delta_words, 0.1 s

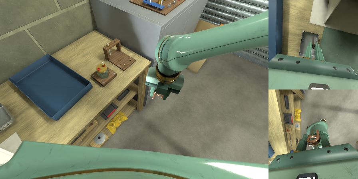R 96 402 226, -1 100 0, 95 1 -32, 40. L -659 444 163, 26 94 -22, -64 -1 -76, 11. Base. Camera 576, 0 85 53, 100 0 0

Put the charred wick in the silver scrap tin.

R right 0 tipaway 0 close 10 L right 11 down 16 away 3 tipright 1 close 11 B500500500
